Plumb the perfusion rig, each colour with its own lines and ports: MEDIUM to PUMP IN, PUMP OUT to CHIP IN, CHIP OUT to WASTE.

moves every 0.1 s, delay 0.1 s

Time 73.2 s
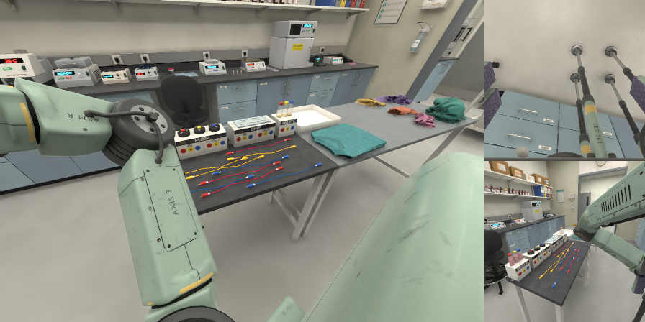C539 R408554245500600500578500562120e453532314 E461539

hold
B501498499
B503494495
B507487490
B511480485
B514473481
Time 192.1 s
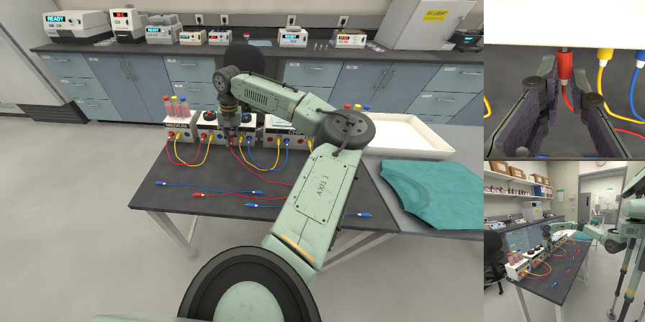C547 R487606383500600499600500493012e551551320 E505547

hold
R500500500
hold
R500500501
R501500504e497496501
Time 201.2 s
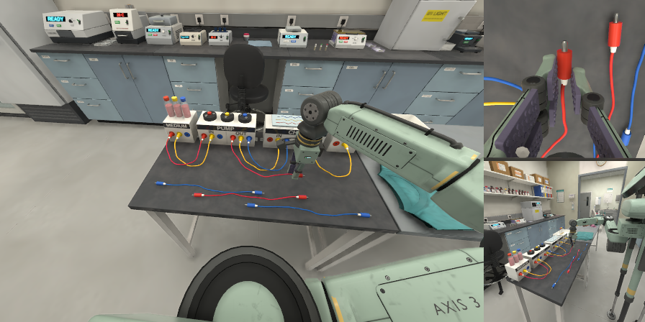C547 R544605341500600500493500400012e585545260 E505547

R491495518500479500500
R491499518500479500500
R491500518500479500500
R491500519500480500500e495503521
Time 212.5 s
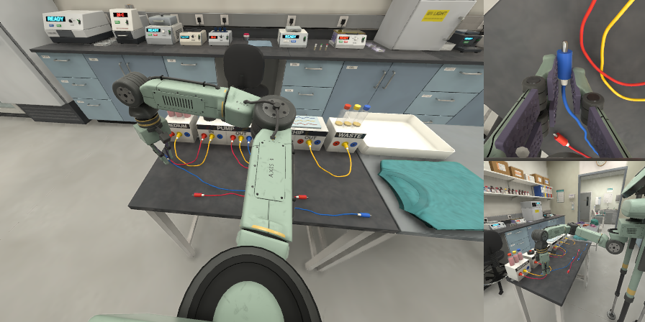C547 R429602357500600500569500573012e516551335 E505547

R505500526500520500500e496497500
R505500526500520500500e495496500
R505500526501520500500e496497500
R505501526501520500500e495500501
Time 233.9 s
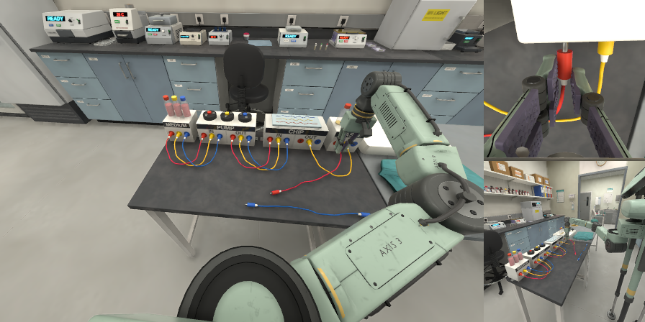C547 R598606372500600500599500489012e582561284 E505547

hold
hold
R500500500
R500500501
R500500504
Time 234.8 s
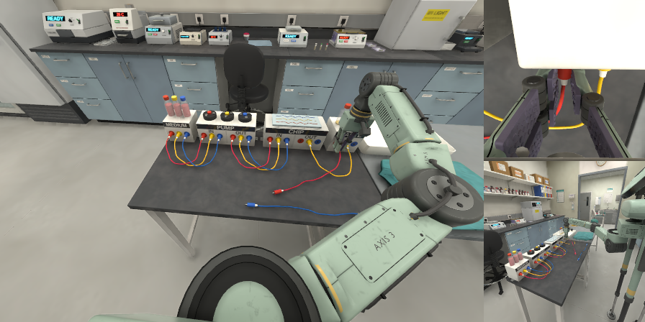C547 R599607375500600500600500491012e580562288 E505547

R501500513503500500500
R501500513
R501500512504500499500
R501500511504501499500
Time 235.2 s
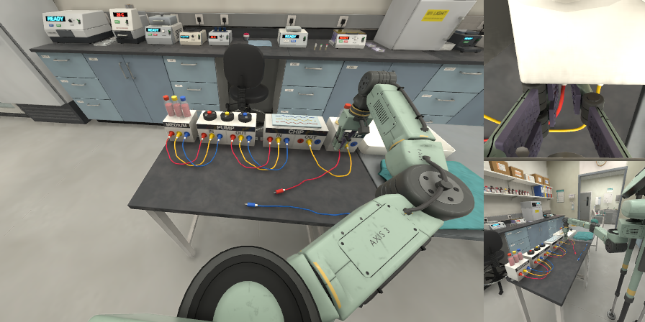C547 R599607377499600500600501491012e579562291 E505547

hold
hold
R500500507503501499500
R500500504502501499500
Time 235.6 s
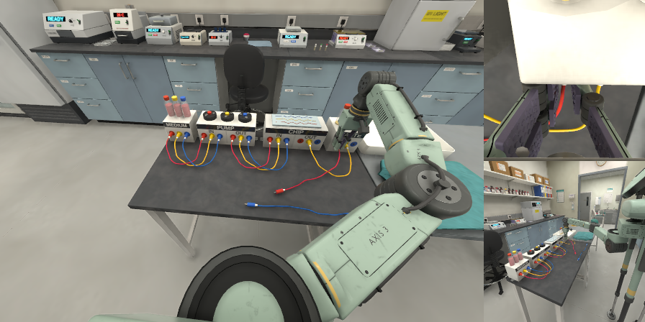C547 R599607378500600500600500491012e579562291 E505547

R500500501501501500500e501495497
R499500499500500500500e501495496
R499500499e501498498
R499500499500500500500
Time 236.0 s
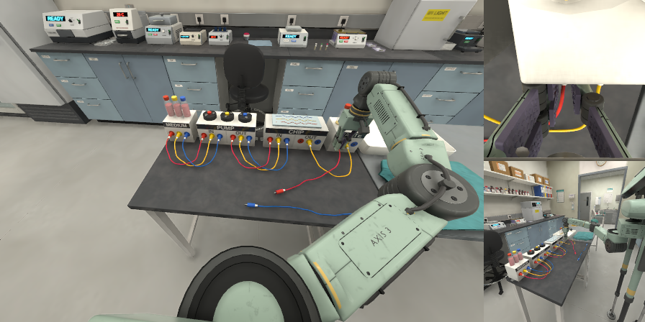C547 R599607377500600500600500491012e579561290 E505547

hold
hold
R499500499500500500512
hold
hold
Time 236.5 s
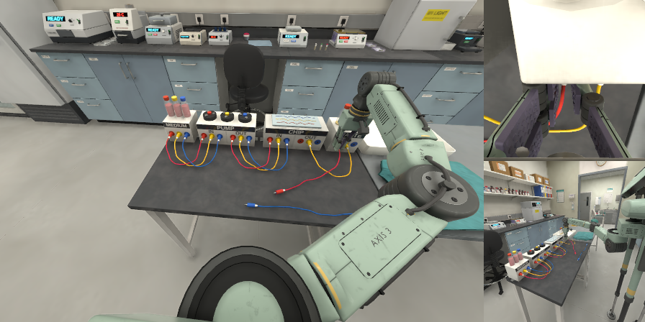C547 R599607377500600500600500490013e580561289 E505547

hold
hold
hold
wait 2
R500495499500496500500
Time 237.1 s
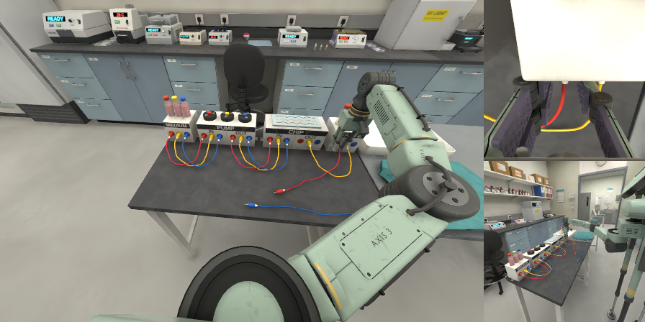C547 R599607377500600500600500491024e580561289 E505547

R499490497500492500500
R495486493500486500500
R491488489500483500500
R485492484500481500500
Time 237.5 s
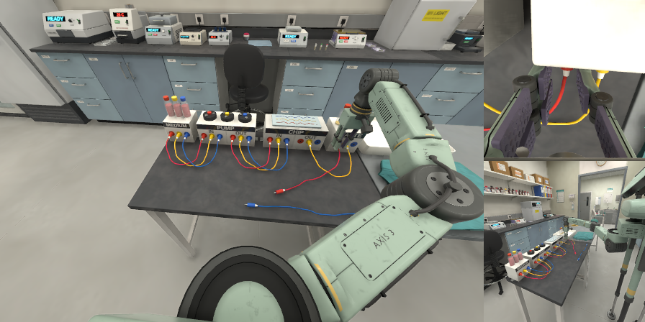C547 R598604375500600500600500502024e580560288 E505547

R479496481499480500500
R476498479499480501500
R474500479500481501500e508499479
R474500479500481501500
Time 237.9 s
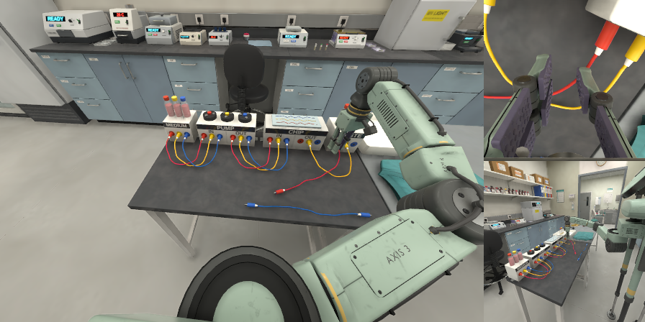C547 R590601368501600500596499529024e584560280 E505547

R473500479500481500500e506495479
R473500480499481500500e504490480
R472500480499481501500e503490482
R472500481499480501500e503498484
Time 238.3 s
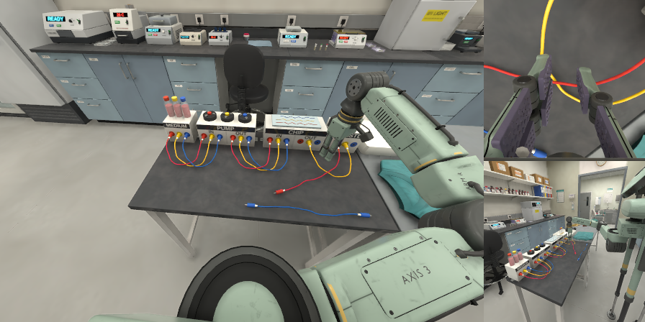C547 R579602359501600501584499554024e586558271 E505547

R473500482500480501500e503502487
R472500482500481501500e503504488
R472500482499481501500e502502490
R472500481499481500500
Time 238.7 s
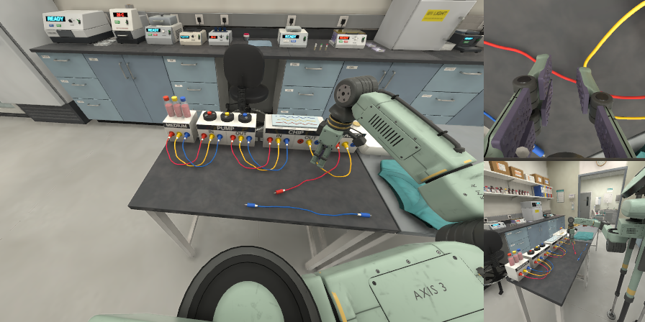C547 R568602352500600501566499575024e587558265 E505547

R473500482500481500500e500493490
R472500482500481501500e499486489
R472500482499481501500e499489492
R471500483499481500500
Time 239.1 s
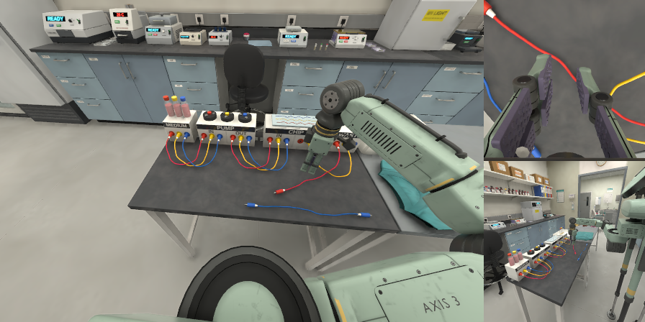C547 R556602344500600501543499591024e588555260 E505547

R472500483500481500500
R472502483500481501500
R473505483500480501500
R477513486499480501500e501507501
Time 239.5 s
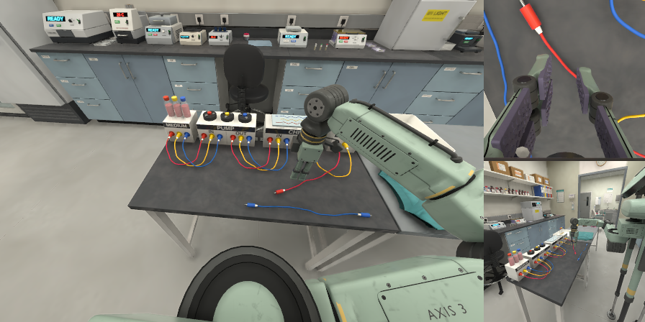C547 R544602337500600501516499599024e588556259 E505547

R482520489499481500500
R487521492499485500500
R492516495500489500500
R496509498500494501500
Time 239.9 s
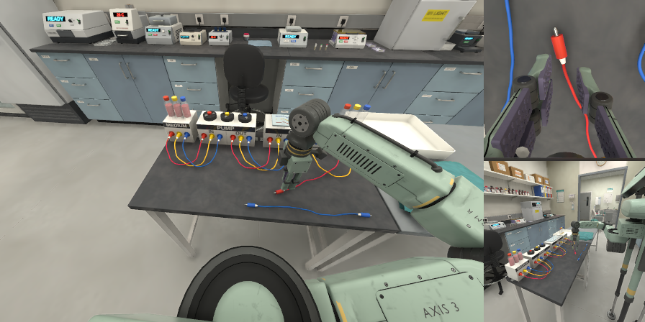C547 R536609332500600500490500599024e588560259 E505547

hold
hold
hold
hold
R501506500500495500500
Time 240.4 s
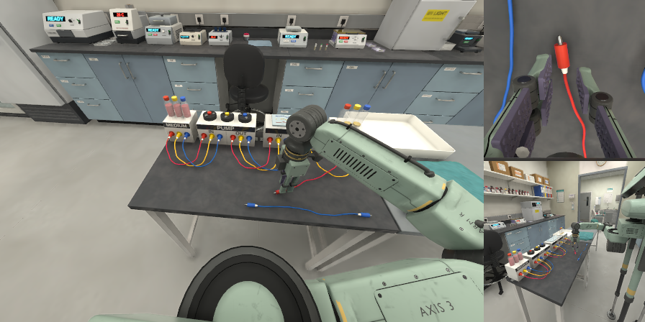C547 R535611331499600500485500599024e589562259 E505547

R501513500500490500500
R500516500500489500500
R500514500500491499500
R500510500
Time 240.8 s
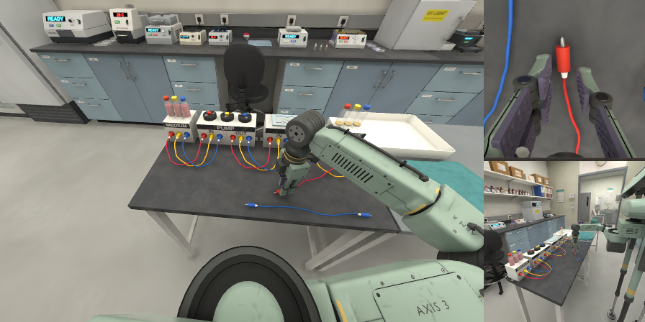C547 R535615331499600500474500597024e589565259 E505547

R500505500500498500500
R500502500
hold
hold
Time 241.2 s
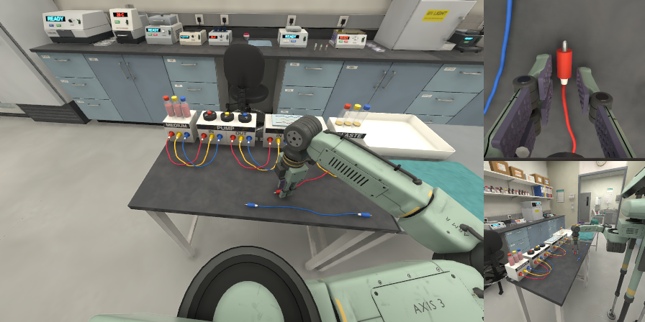C547 R535618331500600500470500595024e589567260 E505547

R500500500500500500476
hold
hold
hold
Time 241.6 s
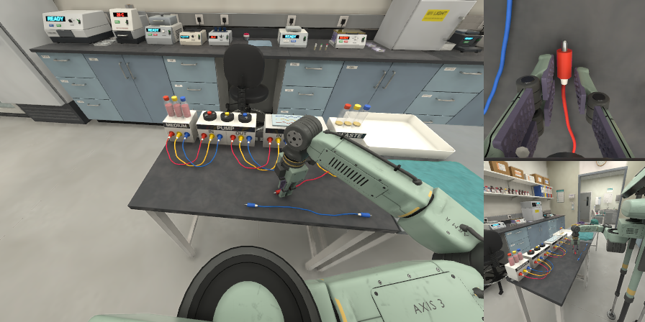C547 R535618331500600500470500595016e589567260 E505547

hold
hold
hold
hold
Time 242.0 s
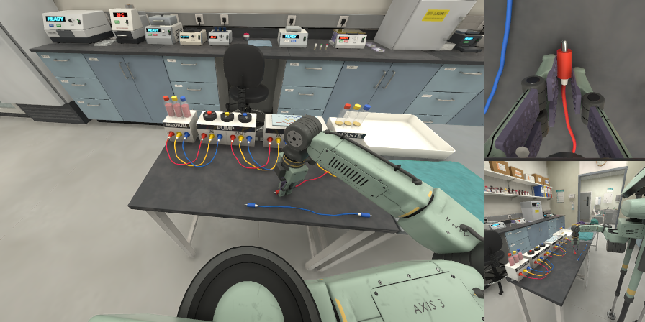C547 R535618331500600500470500595013e589567260 E505547

hold
hold
R500494500500504500500
R501487501500508500500e499489500
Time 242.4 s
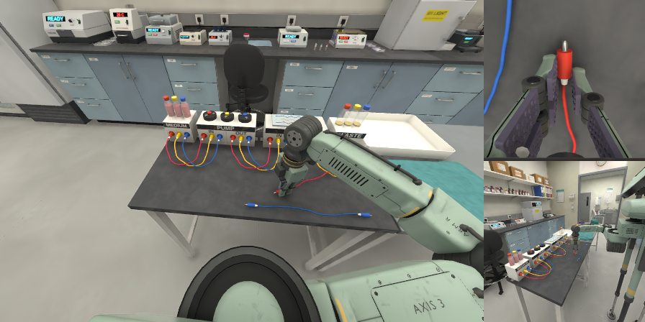C547 R535618331500600500470500595012e589567260 E505547

R502478504500513500500e498483502
R504473507500517500500e498481502
R507473511500520500500e497481504
R509476514500520500500
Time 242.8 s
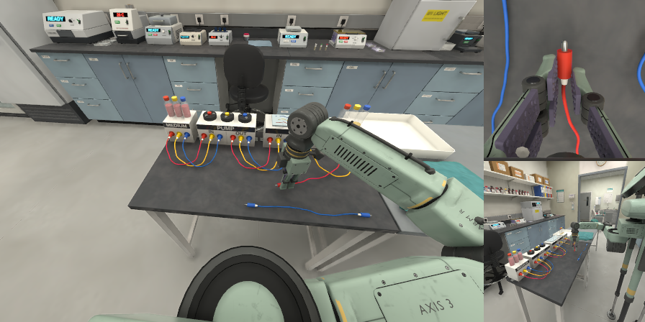C547 R537608333500600500490500600012e589561260 E505547

R510483516500520500500
R511490517500520500500
R511496518500520500500
R511499518500520499500e497492508
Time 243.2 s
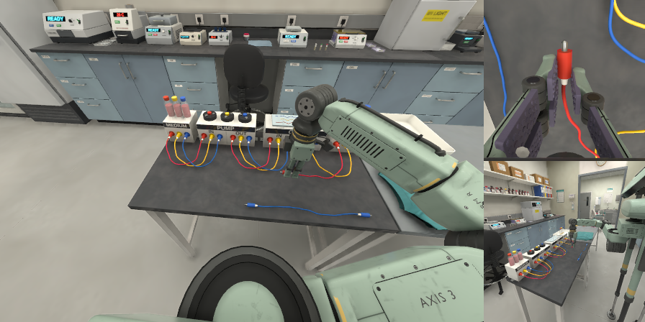C547 R541602340499600499519501598012e587555263 E505547

R511500518501520499500e496491509
R511500517501520500500e497493507
R511499517501520500500
R511500517500520500500
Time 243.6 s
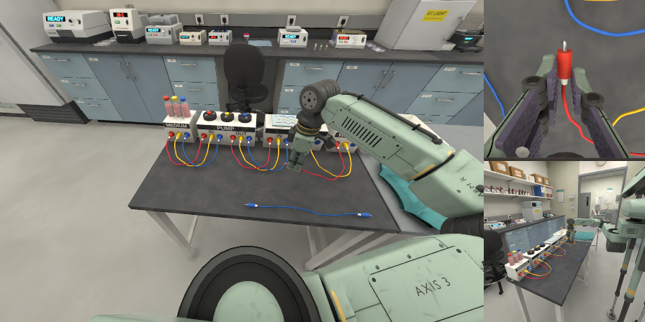C547 R545602347500600500546500589012e586553267 E505547

R511500518500520500500
R510500518500520500500
R510500518500520499500e496494510
R510500517500520499500e495493511
